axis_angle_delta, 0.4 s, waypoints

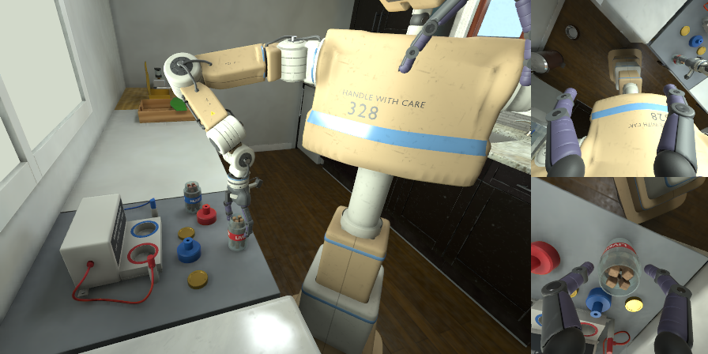R 218 -335 84, 0 0 -100, 41 91 0, 76, tips 0 -47 146, 0 46 147. L 276 73 579, 0 0 -100, 0 -100 0, 126, tips 0 75 146, 0 -74 147. Base. Camera 759 2 609, -79 -37 -48, -45 89 6

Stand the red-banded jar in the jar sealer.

right position: -0.1 0.0 -0.7; rotation: 0.67 -0.74 -0.01 0.2; gripper: 7.7; index: 0.0 0.0 0.0
left position: -0.1 0.0 0.0; rotation: -0.40 -0.92 0.01 0.1
base: 0.0 0.0 0.0
